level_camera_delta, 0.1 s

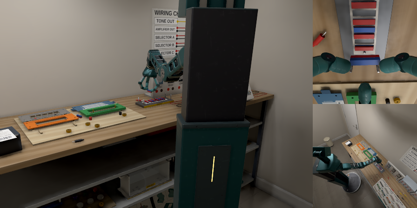R -52 406 1612, -14 98 -11, 13 -9 -99, 38, tips 0 -30 136, 27 15 137, -18 10 132. Base. Camera 503, 1 29 96, 100 -2 0

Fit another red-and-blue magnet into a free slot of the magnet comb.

R497539498501500500485t500507497i492494495m500499500 B500500500
